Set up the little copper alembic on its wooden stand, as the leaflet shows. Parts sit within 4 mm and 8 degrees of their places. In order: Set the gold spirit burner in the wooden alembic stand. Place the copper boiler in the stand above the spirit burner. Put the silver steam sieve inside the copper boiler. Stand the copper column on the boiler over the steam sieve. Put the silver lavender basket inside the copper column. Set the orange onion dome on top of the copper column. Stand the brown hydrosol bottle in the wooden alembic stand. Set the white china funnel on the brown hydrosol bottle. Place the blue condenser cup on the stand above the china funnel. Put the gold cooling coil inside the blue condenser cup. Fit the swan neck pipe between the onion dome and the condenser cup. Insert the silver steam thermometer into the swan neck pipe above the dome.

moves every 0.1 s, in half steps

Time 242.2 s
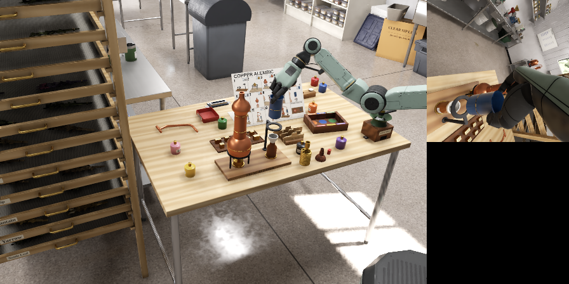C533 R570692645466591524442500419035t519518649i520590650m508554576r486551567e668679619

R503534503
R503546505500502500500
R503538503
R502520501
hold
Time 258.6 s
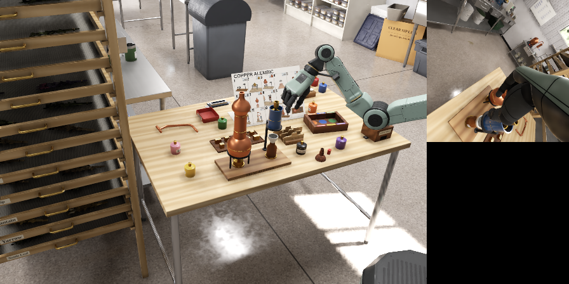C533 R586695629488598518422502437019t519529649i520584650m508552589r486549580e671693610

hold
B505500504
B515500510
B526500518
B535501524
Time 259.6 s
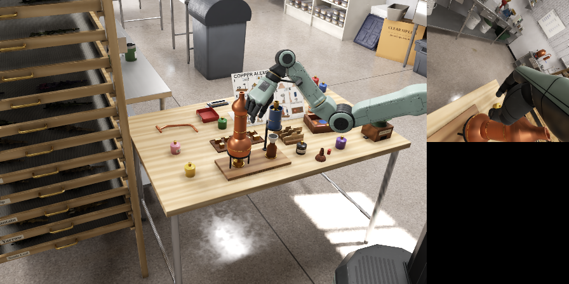C533 R541695605485598515435502424019t519529649i520584650m508552589r486549580e631693603

B557502539
B555502537
B550502534
B543501529
B535501523
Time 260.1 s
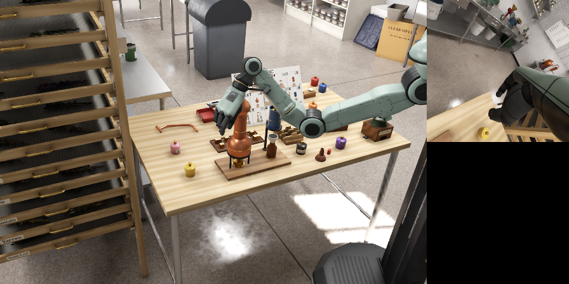C533 R510696583483598514445502416019t519529649i520584650m508552589r486549580e599693593

B526501518
R506496502 B516501511
B506500503
B504500501
B508500504
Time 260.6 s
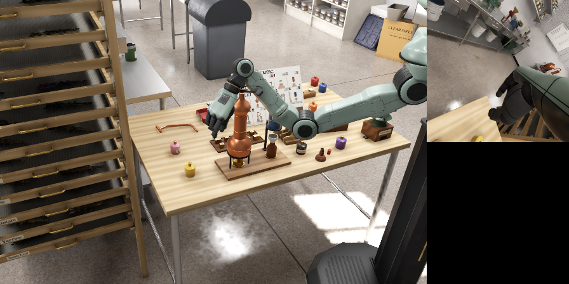C533 R505695578482598513448502415019t519529649i520584650m508552589r486549580e591693589

R498500500 B515501507
B521501509
B527501509
B532501510
B537501513
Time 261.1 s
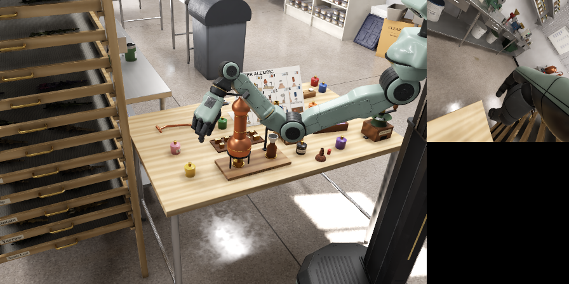C533 R490695570482598512452502412019t519529649i520584650m508552589r486549580e578693585

B542501515
B546501517
B550501519
B554501521
R500500498 B557501523
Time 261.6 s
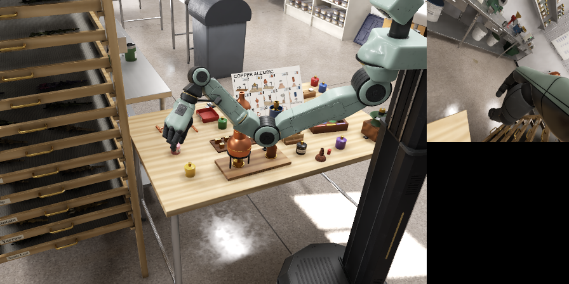C533 R464695554481598511458502409019t519529649i520584650m508552589r486549580e551693576

B560502524
B562502525
B563502524
B564502524
B564502525
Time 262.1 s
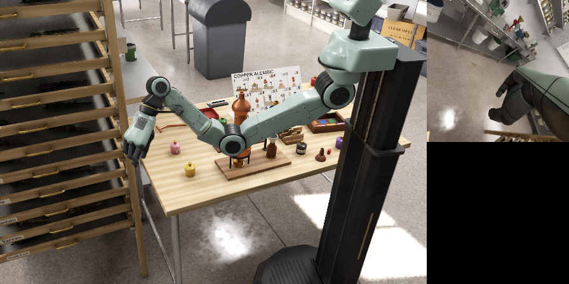C533 R432695529480598509468502405019t519529649i520584650m508552589r486549580e517693561

B564501524
B563501524
B562502525
B560502525
B558501521
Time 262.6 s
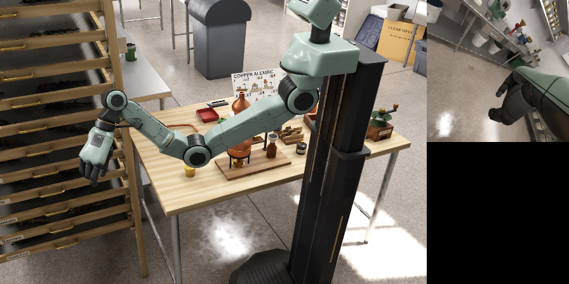C533 R403695503480598507477502403019t519529649i520584650m508552589r486549580e485693542

B555501520
B552501521
B548501519
R502498501 B543501516
B538501515
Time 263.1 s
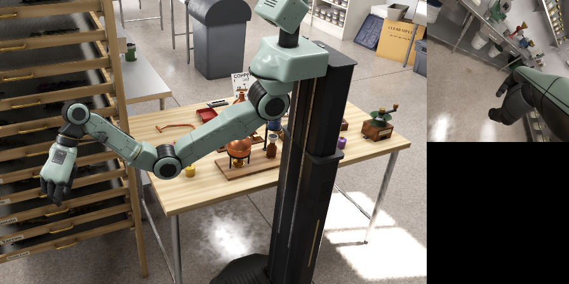C533 R382695480479598505484502401019t519529649i520584650m508552589r486549580e460693525

B533500512
B529500510
B523500509
B517500507
B511500505
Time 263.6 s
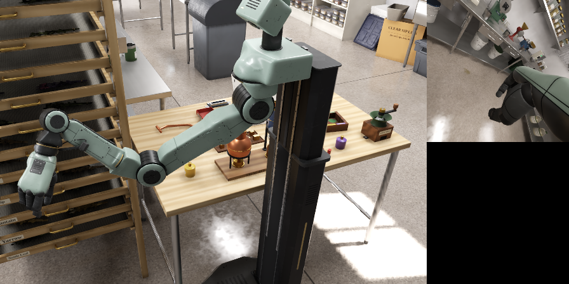C533 R372695470479598505487502401019t519529649i520584650m508552589r486549580e447693516

B505500504
hold
hold
R500500500
hold
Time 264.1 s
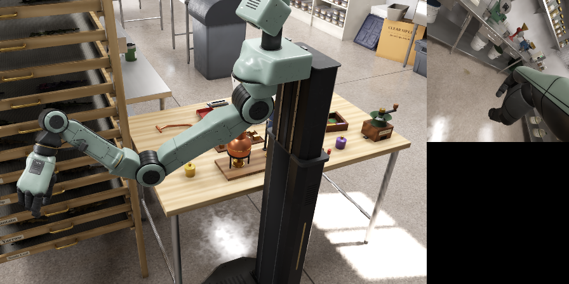C533 R372695469479598504488502401019t519529649i520584650m508552589r486549580e446693515

hold
hold
hold
R500502500
R500510500e500512500
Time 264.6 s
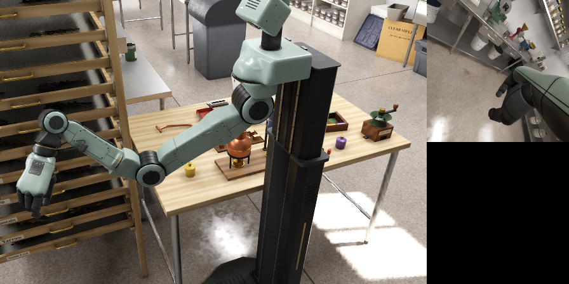C533 R372696469479598504488502401019t519529649i520584650m508552589r486549580e446693515

R500526500e500526500
R500540500e502538501
R500550500e504546500
R500546500e502544501
R500542500e500542500
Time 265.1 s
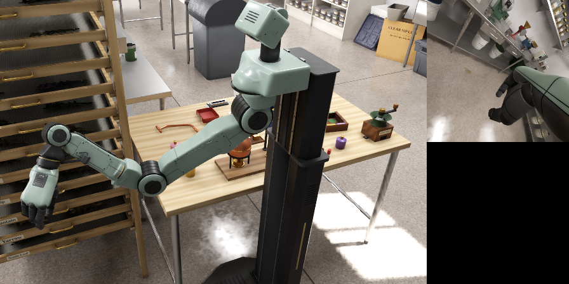C533 R372707469479598504488502401019t519529649i520584650m508552589r486549580e447703515

R500540500e500540500
R500538500e500538500
R500534500e500536500
R500536500e500538500
R500534500e498538499
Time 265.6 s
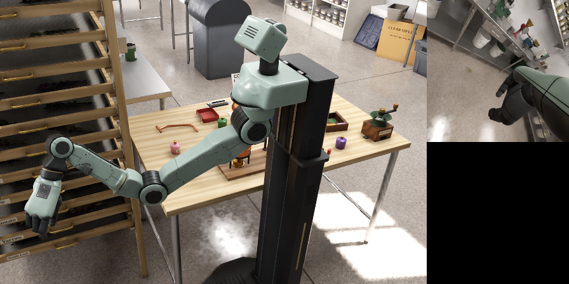C533 R372718469479598504488502401019t519529649i520584650m508552589r486549580e447714515

R500524500e497530498
hold
hold
hold
hold
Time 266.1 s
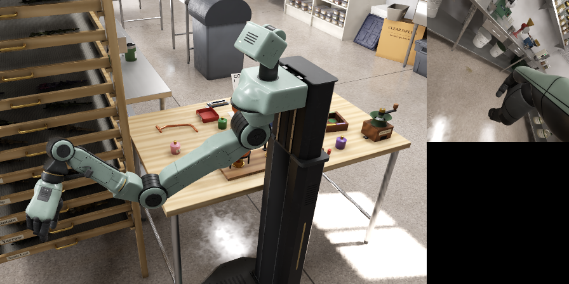C533 R372720469479598504488502401019t519529649i520584650m508552589r486549580e446718515

hold
E497501
E480501
E452502
E419502
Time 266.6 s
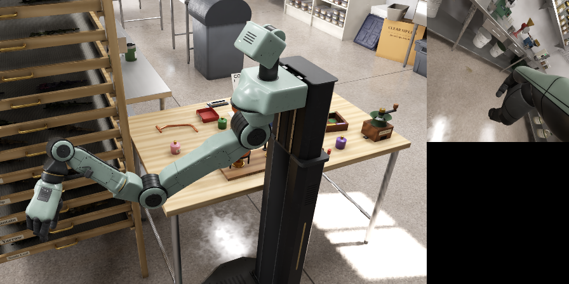C533 R372720469479598504488502401019t519529649i520584650m508552589r486549580e446718515

E389503
E367504
E355504
E355504
E366504
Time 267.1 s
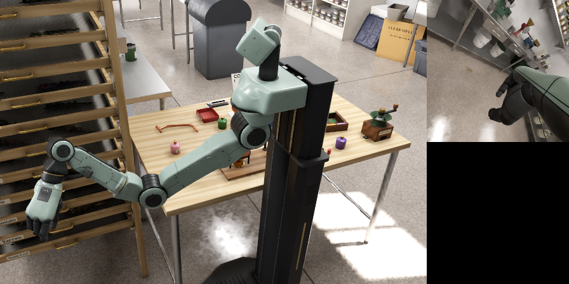C533 R372720469479598504488502401019t519529649i520584650m508552589r486549580e446718515

E389503
E420502
hold
hold
hold
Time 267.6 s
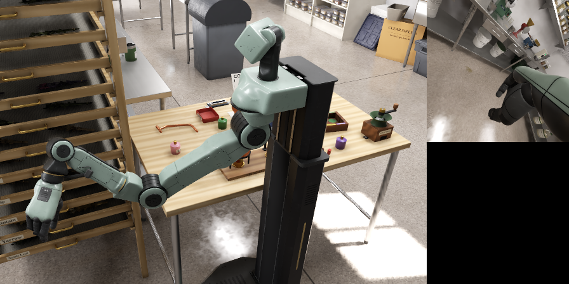C533 R372720469479598504488502401019t519529649i520584650m508552589r486549580e446718515

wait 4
Ri500500501
Rt500494501i499508502
Rt500480502i499521502
Rt500471501i499529500
Rt500469499i500528498
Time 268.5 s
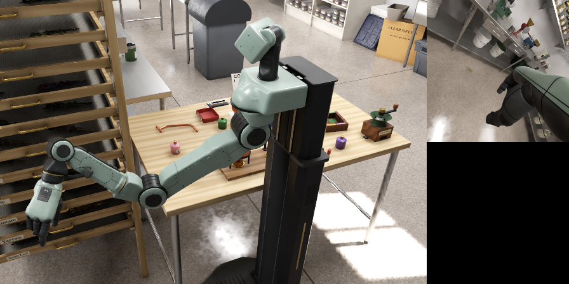C533 R372720469479598504488502401048t519511651i519605652m508552589r486549580e446718515

Rt500476496i500520496
Rt500486497i501511497
hold
hold
hold
R500500503t500504501i500497501
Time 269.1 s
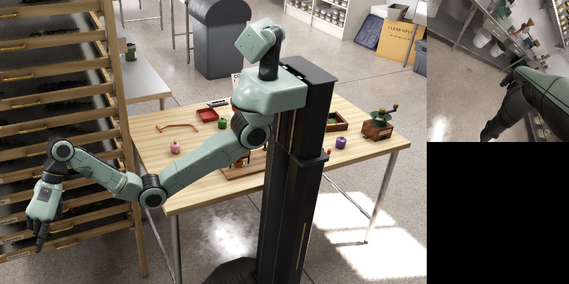C533 R372720469479598504488502401082t519487647i520625648m507552589r486549580e446718515

R502508519500502500500t500508501i499490502
R503516539498504501500t500511501i499487502
R504526566498512504500t500511500i500487501
R507534585497522505500t500510500i500489500
R509536588496530508500t500510500i500490500
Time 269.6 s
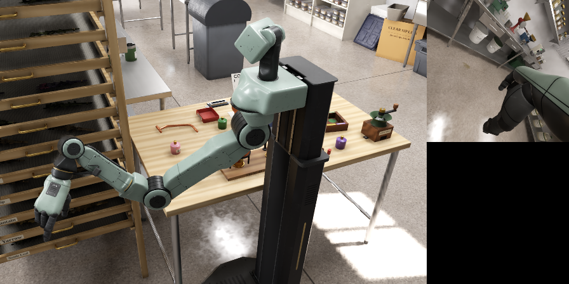C533 R373725482477597505478500402059t519502649i519608650m507552589r486549580e450727523

R510530579496534511500t500509499i500490494
R512526572498536510500t500510493i501490488
R512522570499536508500t501511485i502490483
R514520568500536510500t502510484i503491486
R516518567500536510500t502506487i502491492
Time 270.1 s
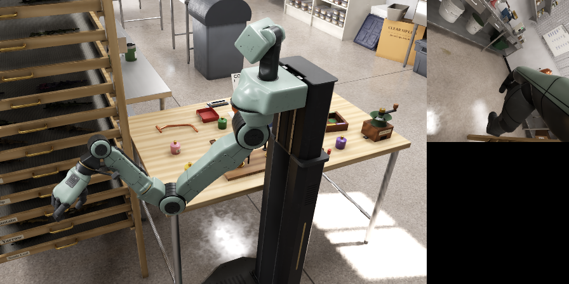C533 R376732503470595511448493415033t521519635i522590633m507552589r486549580e463742531

R520516569502536509500t501506494i501491498
R522514572503536507500t501508497i501490500
R526512574503536507500t500510499i500495500
R528510580503538507500i500496500
R534508583505538506500t500502500i500498500
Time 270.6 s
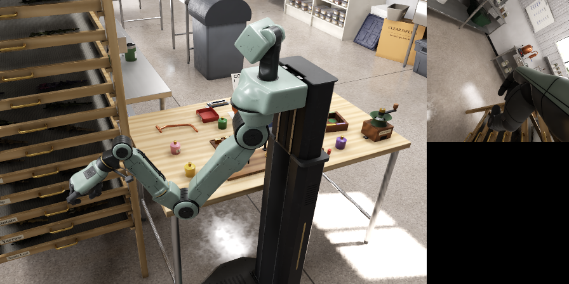C533 R383736524468592523422488438015t522531629i523579631m507552589r486549580e475752536

R536506586505536503500t500501500
R540504588505536503500t500502500
R544502590505538503500t500504500
R548498592507538502500t500501499i500497499m500500499
R548496592506538501500i500499500m501500500
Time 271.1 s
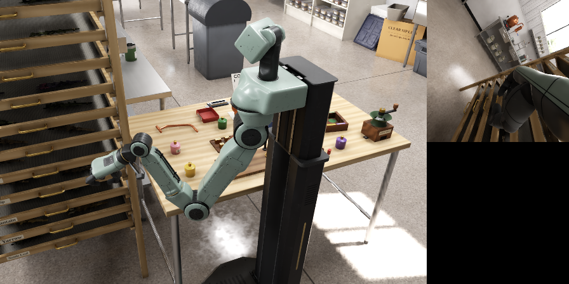C533 R395736550475589537406486469011t522534629i523577631m507552589r486549580e485758541

R550496588506538501500t500500499i500499499
R553496588506538501500t500503499i500497499m500500499r500500499
R553494585506536501500t500502501i500501500m500500501r500500501
R554492583507536499500
R554492583507538499500m500500501r500500501
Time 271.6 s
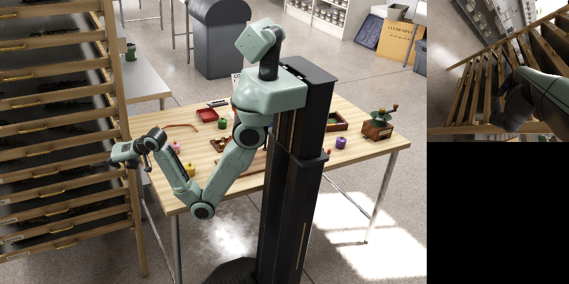C533 R410734574488587547401485502009t522536629i524577630m508552590r486548580e491760545

R555492584506538501500
R555492584504538499500
R553490585504538499500
R552492589503538500500
R550494594502538499500
